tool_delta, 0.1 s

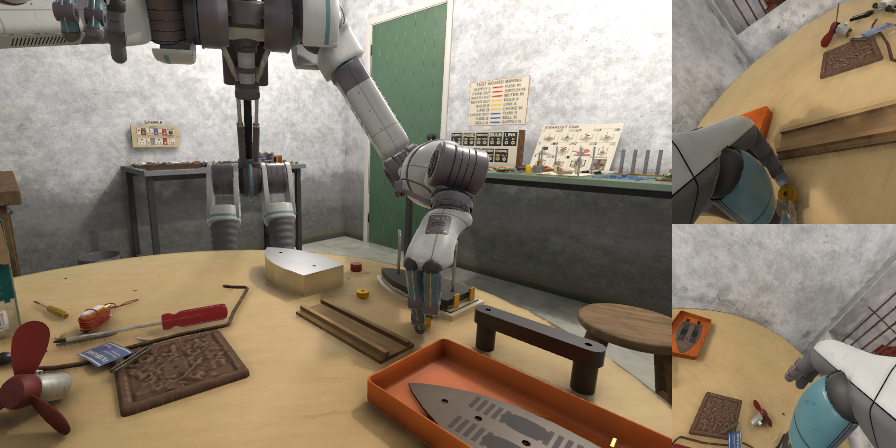R -310 -132 563, 0 100 0, 25 0 -97, 119, tips 21 -14 152, 30 130 154, 6 130 155. L 140 270 575, 0 100 0, 40 0 92, 9, tips 22 -37 154, 23 -79 155, 8 -54 93. Base. Camera 291, 0 21 98, 100 0 0

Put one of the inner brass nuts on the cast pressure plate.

R500500500i500500500m500500500 L500500501500500500491t500493497i501507497m500501496 B500500500
